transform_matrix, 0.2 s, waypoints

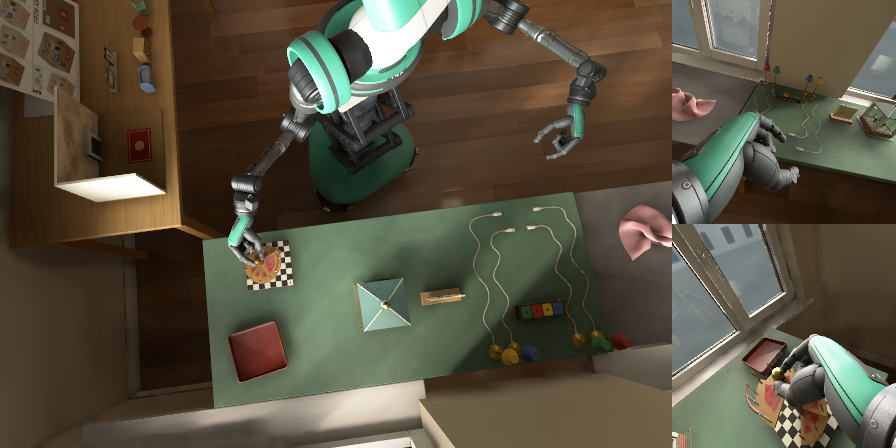R 330 -604 932, 83 4 -56, 5 -100 0, 4, tips 15 34 124, 15 61 126, 6 45 63, -10 43 56, -22 42 51. L 521 275 967, -3 -75 -66, -100 4 0, 28, tips 15 -17 124, 15 -76 125, 6 -43 74, -10 -41 66, -21 -40 59. Base. Camera 538 -464 2022, -15 10 -98, 55 84 0
right matrix: 0.562 0.049 0.826 0.330 0.030 -0.999 0.038 -0.604 0.826 0.003 -0.563 0.932; gripper: 0.004; thumb: 0.015 0.034 0.124; index: 0.015 0.061 0.126; middle: 0.006 0.045 0.063; ring: -0.010 0.043 0.056; little: -0.022 0.042 0.051
left matrix: -0.023 -0.999 -0.033 0.521 -0.665 0.040 -0.746 0.275 0.747 0.004 -0.665 0.967; gripper: 0.028; thumb: 0.015 -0.017 0.124; index: 0.015 -0.076 0.125; middle: 0.006 -0.043 0.074; ring: -0.010 -0.041 0.066; little: -0.021 -0.040 0.059
base: 0.000 0.000 0.000

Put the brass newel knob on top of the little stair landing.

right matrix: 0.563 0.049 0.825 0.329 0.030 -0.999 0.039 -0.604 0.826 0.003 -0.564 0.934; gripper: 0.000; thumb: 0.016 0.049 0.118; index: 0.018 0.045 0.120; little: -0.021 0.041 0.052
left matrix: -0.024 -0.999 -0.032 0.521 -0.665 0.040 -0.746 0.275 0.747 0.004 -0.665 0.967; middle: 0.006 -0.044 0.074
